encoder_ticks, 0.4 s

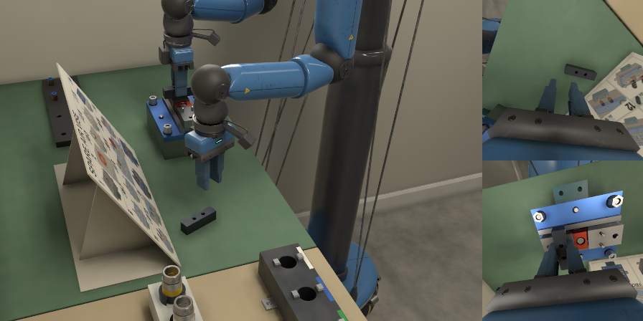R joints -34 -3 111 0 -108 30, 355 -29 980, 0 0 -100, -7 100 0, 21. L joints 20 -9 111 0 -103 -80, 362 320 952, 0 0 -100, 86 50 0, 27. Torso joints 841. Base. Camera 611 1295 1711, -25 -78 -58, -96 28 4
1657,2014,3311,2047,819,2391,21,2280,1950,3316,2050,878,1136,27,841,0,0,2048

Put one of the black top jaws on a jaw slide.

1658,2013,3301,2048,830,2390,10,2280,1950,3316,2050,878,1136,26,841,0,0,2048
